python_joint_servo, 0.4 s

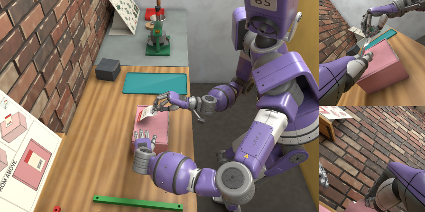R joints 16 13 -45 118 97 46 -102, 452 -16 942, 87 1 -50, 50 1 87, 0, tips 15 39 125, 21 49 125, 4 53 124, -13 48 121. L joints 75 57 -69 87 118 -53 -73, 485 184 868, 4 -21 -98, -18 96 -22, 29, tips 55 -104 74, 27 -143 96, 4 -153 102, -18 -145 97. Torso joints 453. Base. Camera 395 828 1752, 4 -73 -69, -100 -4 -1
right.servo_j([0.274, 0.233, -0.790, 2.068, 1.694, 0.811, -1.779])
right.gripper.move(0.000)
right.move_thumb(0.015, 0.039, 0.125)
right.move_index(0.021, 0.049, 0.125)
right.move_middle(0.004, 0.053, 0.124)
right.move_ring(-0.013, 0.048, 0.121)
left.servo_j([1.313, 0.991, -1.201, 1.524, 2.065, -0.917, -1.266])
left.gripper.move(0.029)
left.move_thumb(0.055, -0.104, 0.074)
left.move_index(0.027, -0.143, 0.096)
left.move_middle(0.004, -0.153, 0.102)
left.move_ring(-0.018, -0.145, 0.097)
torso.move(0.453)
base.move(0.000, 0.000, 0.000)

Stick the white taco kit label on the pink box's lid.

right.servo_j([0.248, 0.257, -0.819, 1.999, 1.581, 0.824, -1.636])
right.move_thumb(0.018, 0.044, 0.123)
right.move_index(0.020, 0.045, 0.124)
right.move_middle(0.004, 0.053, 0.125)
right.move_ring(-0.013, 0.047, 0.121)
left.servo_j([1.259, 0.796, -1.201, 1.450, 2.108, -0.849, -1.350])
left.gripper.move(0.030)
left.move_middle(0.004, -0.154, 0.101)
left.move_ring(-0.018, -0.144, 0.097)
